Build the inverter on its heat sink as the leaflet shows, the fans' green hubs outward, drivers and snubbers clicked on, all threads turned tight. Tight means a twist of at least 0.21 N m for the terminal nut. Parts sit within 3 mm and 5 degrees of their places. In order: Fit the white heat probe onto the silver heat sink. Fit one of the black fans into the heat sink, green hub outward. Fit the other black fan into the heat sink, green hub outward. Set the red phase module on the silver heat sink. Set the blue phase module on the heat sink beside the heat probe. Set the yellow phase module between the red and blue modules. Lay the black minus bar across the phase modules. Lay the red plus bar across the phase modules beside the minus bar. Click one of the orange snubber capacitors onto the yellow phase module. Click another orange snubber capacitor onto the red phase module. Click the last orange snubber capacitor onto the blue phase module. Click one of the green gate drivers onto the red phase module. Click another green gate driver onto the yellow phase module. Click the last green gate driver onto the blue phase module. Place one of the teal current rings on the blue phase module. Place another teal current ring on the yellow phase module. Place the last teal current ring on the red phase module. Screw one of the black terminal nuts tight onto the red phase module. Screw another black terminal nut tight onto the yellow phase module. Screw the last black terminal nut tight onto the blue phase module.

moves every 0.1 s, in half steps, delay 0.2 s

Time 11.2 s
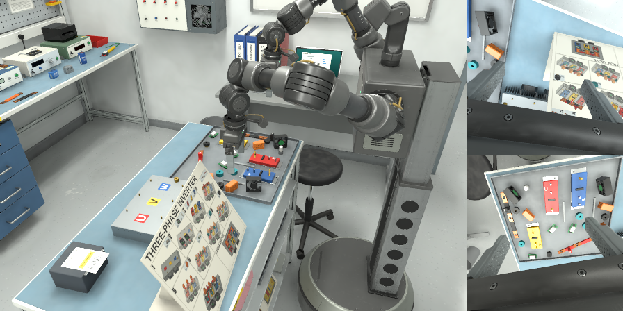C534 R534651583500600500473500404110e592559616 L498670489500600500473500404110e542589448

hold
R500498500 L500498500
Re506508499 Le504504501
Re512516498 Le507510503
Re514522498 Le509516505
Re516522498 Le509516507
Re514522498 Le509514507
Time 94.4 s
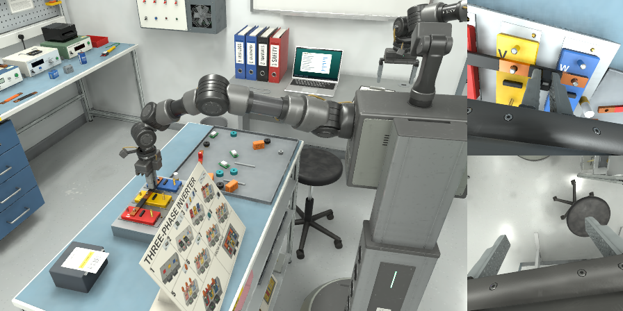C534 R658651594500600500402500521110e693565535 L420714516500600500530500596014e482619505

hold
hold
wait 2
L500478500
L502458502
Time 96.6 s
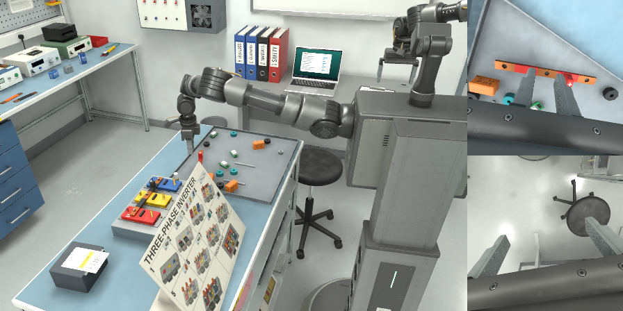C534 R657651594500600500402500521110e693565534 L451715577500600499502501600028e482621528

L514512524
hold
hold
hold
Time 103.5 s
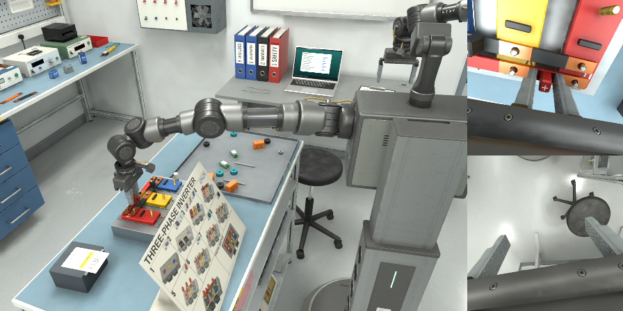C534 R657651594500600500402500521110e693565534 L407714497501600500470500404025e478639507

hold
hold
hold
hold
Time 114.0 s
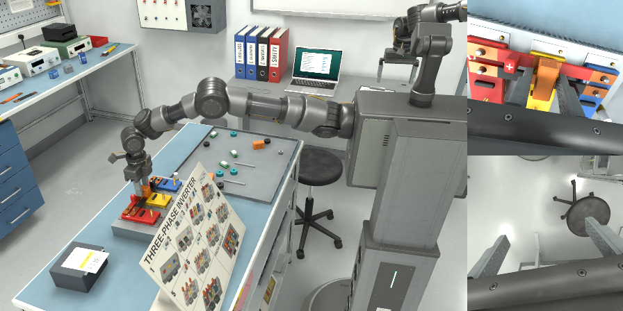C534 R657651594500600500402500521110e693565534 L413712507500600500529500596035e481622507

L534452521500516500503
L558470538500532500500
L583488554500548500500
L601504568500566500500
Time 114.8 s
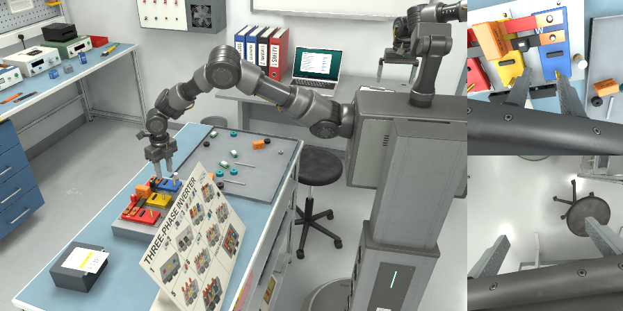C534 R658651594500600500402500521110e693565534 L438703523498600500575502566038e494594511

L597558564500572498500
L592564561500564498500
L583558554502552498500
L567546543502536500500
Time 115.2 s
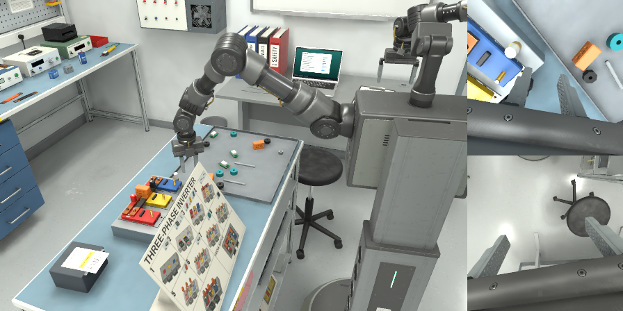C534 R658651594500600500402500521110e693565534 L458712537499600500598501517038e495592519

L545532528502522500500
L522514513500510500500
L509504505
hold
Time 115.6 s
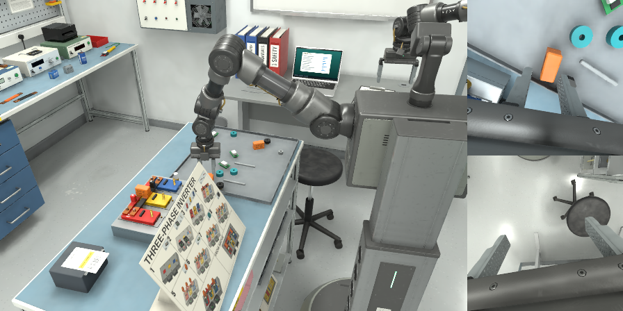C534 R658651594500600500402500521110e693565534 L470721545499600500600501493038e494595524

L500500500
hold
L500510500
L500530500
L500542500500502500500
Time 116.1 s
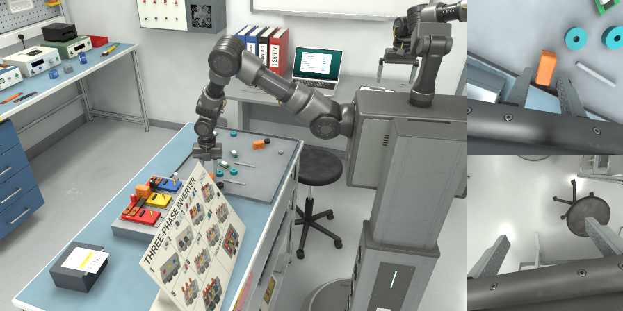C534 R658651594500600500402500521110e693565534 L470722545499600500600501493038e493596524

L500544498
L500532498500500500462
L502516500
L500504500
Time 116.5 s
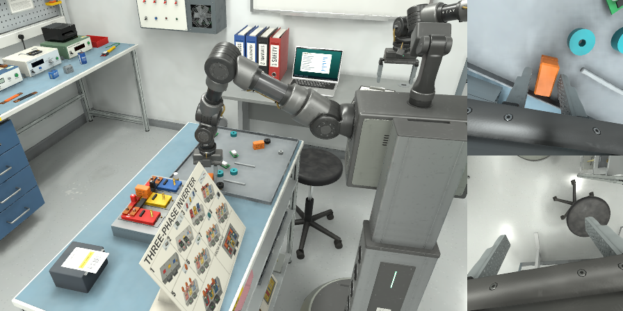C534 R657651594500600500402500521110e693565534 L470729545500600500600500492038e490601526

hold
hold
hold
hold
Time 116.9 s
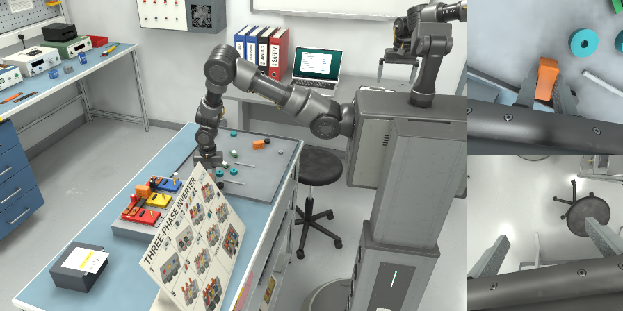C534 R658651594500600500402500521110e693565534 L470731545500600500600500493023e489603526

hold
L496474499
L487448494500496500500
L463426481500482500500
L436418467500468500500
L413414456500454500500
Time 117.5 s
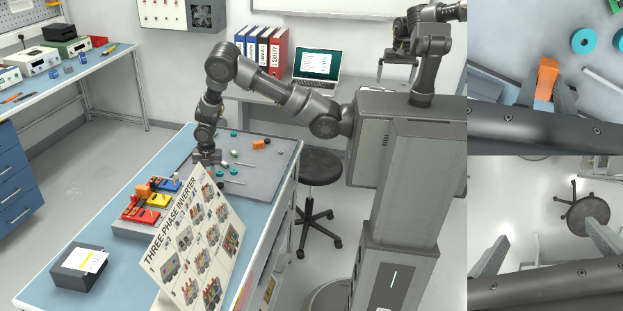C534 R657651594500600500402500521110e693565534 L469726544500600500600500494023e491599525

L402418452500444500500
L391430447500434500500
L387446446500428500500
L387468444500430500500
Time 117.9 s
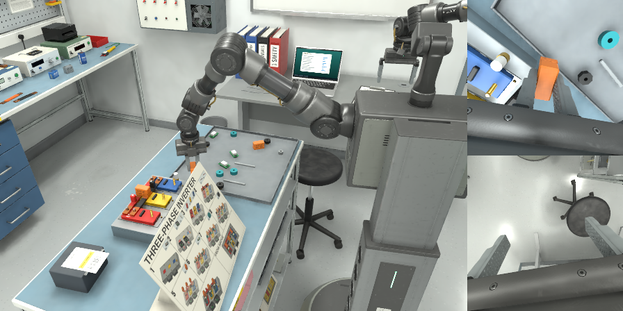C534 R658651594500600500402500521110e693565535 L453709536500600500597500524023e495592518

L393486449500440502500
L417498460498458502500
L441500472498472502500
L470498486498486502500
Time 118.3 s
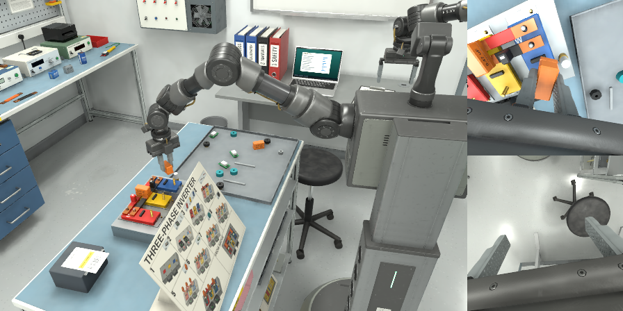C534 R658651594500600500402500521110e693565534 L431701525500600501575499566023e491599513

hold
hold
hold
hold
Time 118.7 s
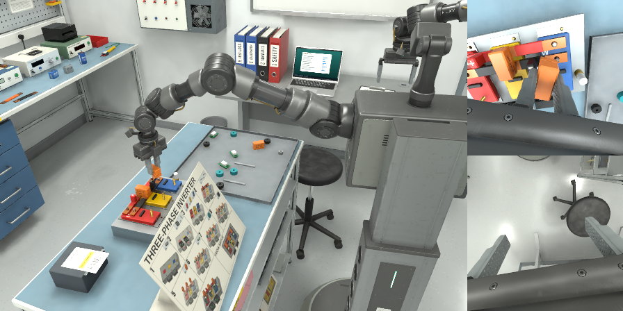C534 R657651594500600500402500521110e693565534 L423701522499600500566501575023e488605513

B500500505
B500500518
L499500496 B500500534
R498498498 L499500494 B500500541
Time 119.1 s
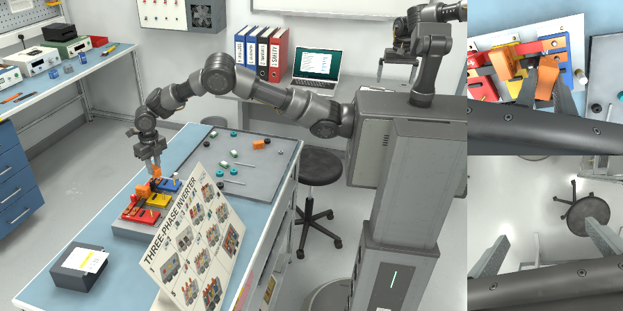C534 R657651594500600500402500521110e693565535 L422701521499600500566501575023e487605512

B500500533
B500500516
R504502501 L503498506
hold
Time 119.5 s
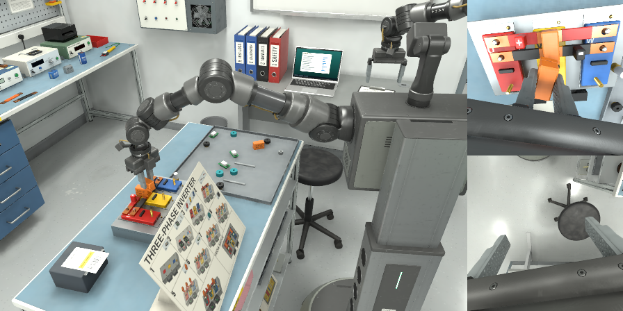C534 R645650596500600500401500511110e688565540 L420701499499600500558501582023e485605498

hold
hold
hold
hold
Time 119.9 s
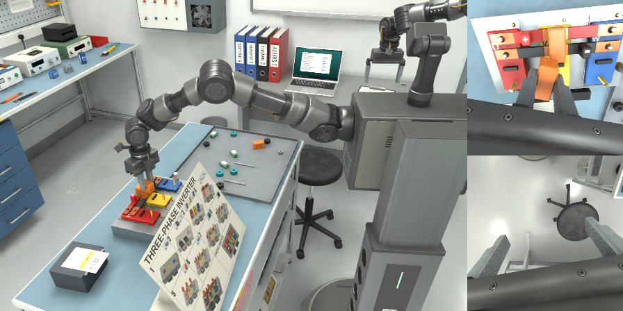C534 R646651597500600500401500510110e687565541 L420701499499600500558501582023e485605497

hold
R504500501
hold
hold
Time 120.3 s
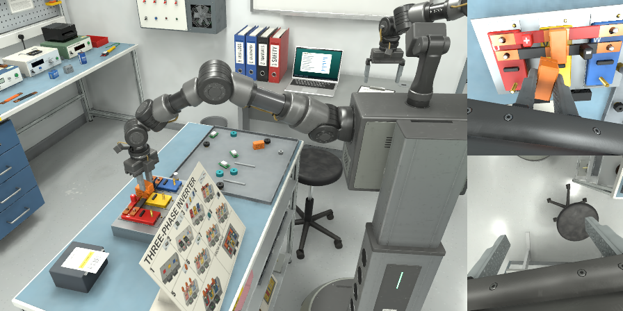C534 R645651596500600500401500510110e687565541 L420701499499600500558501582023e485605497

L490494489500494500500
R500500500 L476486473500486500500
L459496454500472500500
L442518436500460500500
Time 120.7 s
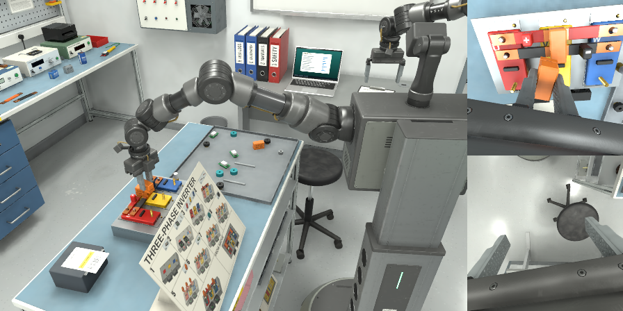C534 R645651596500600500401500510110e688565541 L418700498499600500555501583023e485606497

L445538441500462500500
L457546458500472500500
L479534479498486502500
L493514493
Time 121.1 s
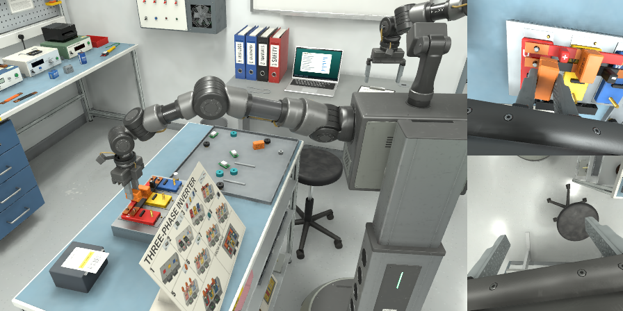C534 R646651596500600500401500510110e688565541 L409703487500600500536500593023e480619495

hold
hold
hold
hold
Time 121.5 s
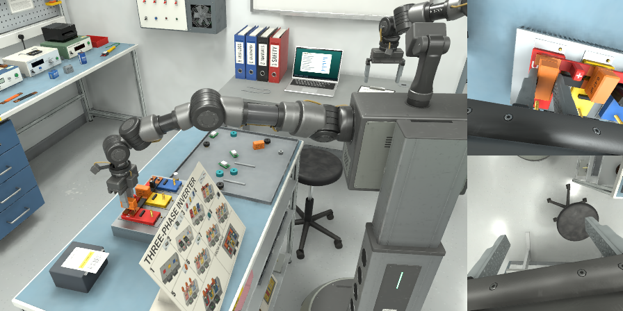C534 R645651596500600500401500510110e688565541 L406707485499600499530501595023e478626495

L500502500
L502504500
L502508502
L500514502
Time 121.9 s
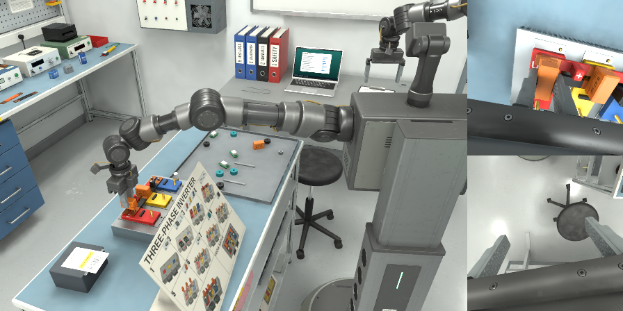C534 R645651596500600500401500510110e687565541 L406708485499600499530501595023e478626495

L500520500
L500522500
L500522500
L500520500
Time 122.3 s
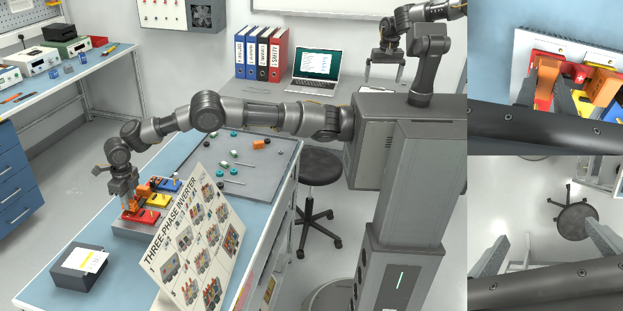C534 R646651596500600500401500510110e688565541 L406710485499600500530501595023e478627495

L498526500
hold
L498528500
hold
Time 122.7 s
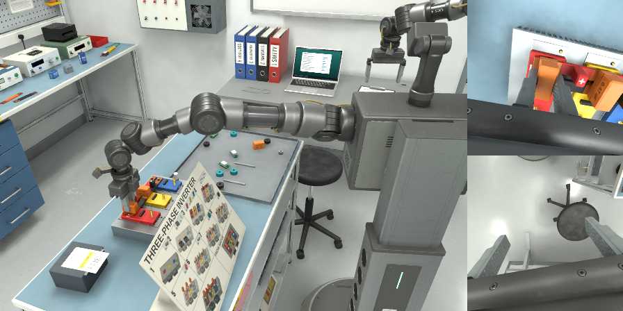C534 R646651596500600500401500510110e688565541 L406712485499600500530501595023e477630495

hold
L498512500
L498500500
L498496500
L498494498
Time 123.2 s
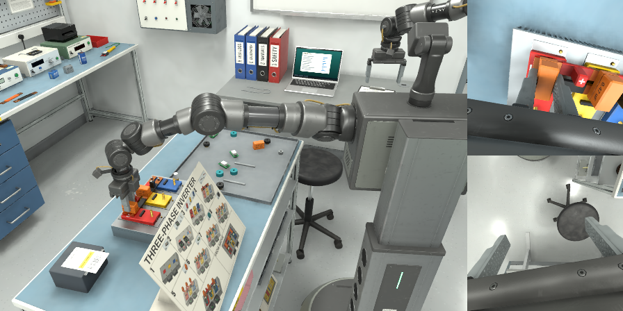C534 R646651596500600500401500510110e688565541 L406712485499600500530501595023e477630495

L500494498
hold
hold
hold
L500496498
